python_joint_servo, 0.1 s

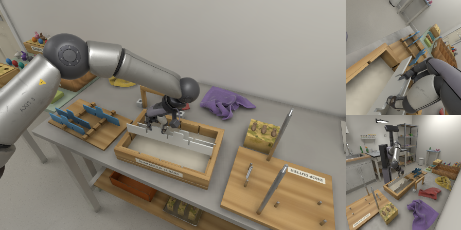R joints 136 44 -68 74 -127 89 29, 258 -545 127, -1 1 -100, 60 80 1, 20, tips 12 16 104, 13 60 105, 5 38 53, -9 36 47. Torso joints 766. Base. Camera -239 -484 651, 71 -17 -68, -25 -97 -2
arm.servo_j([2.376, 0.766, -1.187, 1.284, -2.224, 1.557, 0.504])
arm.gripper.move(0.020)
arm.move_thumb(0.012, 0.016, 0.104)
arm.move_index(0.013, 0.060, 0.105)
arm.move_middle(0.005, 0.038, 0.053)
arm.move_ring(-0.009, 0.036, 0.047)
torso.move(0.766)
base.move(0.000, 0.000, 0.000)

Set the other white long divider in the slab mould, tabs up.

arm.servo_j([2.372, 0.775, -1.180, 1.283, -2.217, 1.553, 0.505])
arm.gripper.move(0.005)
arm.move_thumb(0.013, 0.027, 0.102)
arm.move_index(0.014, 0.049, 0.103)
